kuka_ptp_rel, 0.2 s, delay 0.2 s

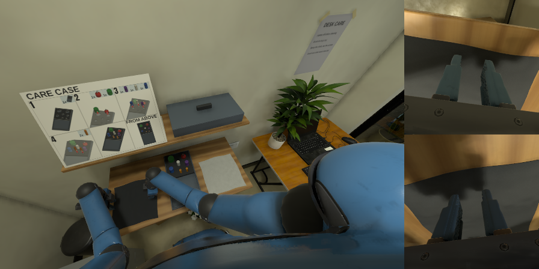R joints -41 23 61 14 -72 -50, 452 174 48, 1 31 -95, -100 4 0, 30. L joints 24 10 82 0 -92 -116, 460 388 47, 0 0 -100, 100 -4 0, 30. Torso joints 804. Base. Camera 103 -24 905, 61 -20 -77, -32 -95 0

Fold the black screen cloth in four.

R: PTP_REL {A1 0.07, A2 0.77, A3 -3.28, A4 0.26, A5 2.41, A6 -0.75}
L: PTP_REL {A1 -0.05, A2 0.24, A3 -2.22, A4 0.02, A5 1.99, A6 0.06}
